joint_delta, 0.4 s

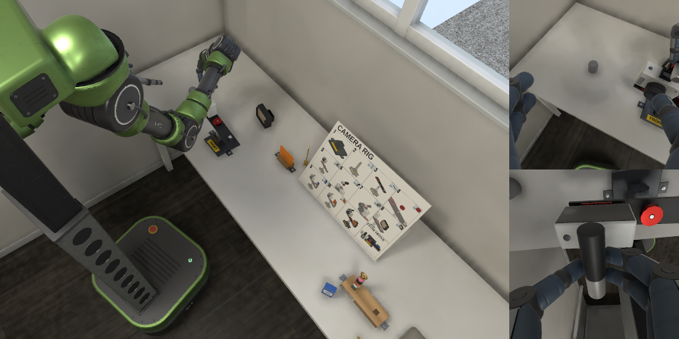R joints -16 23 78 44 -86 132, 554 19 1056, -25 14 -96, -31 -95 -6, 16, tips 0 -17 144, 12 16 146, -12 17 146. L joints 0 -36 138 42 -56 69, 412 176 1130, 76 11 -64, 14 -99 0, 120, tips 0 70 145, 12 -68 147, -12 -68 147. Torso joints 826. Base. Camera -137 -771 2124, 41 33 -85, 62 -78 0

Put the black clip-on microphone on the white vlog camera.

R505494486514514481485t500513496i500489496m500489496 L499500500499501501501t500500500i500500501m500500501 B500500500
